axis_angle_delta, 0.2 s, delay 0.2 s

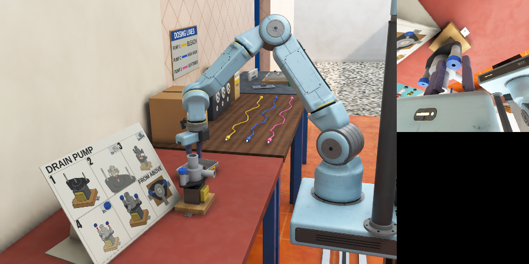R 506 78 152, 1 0 -100, -46 -89 -1, 33. Base. Camera 51 1283 643, 33 -89 -30, -94 -33 -5

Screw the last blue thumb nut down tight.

position: -0.1 0.5 0.0; rotation: 0.00 0.00 -1.00 19.0; gripper: 0.0
base: 0.0 0.0 0.0
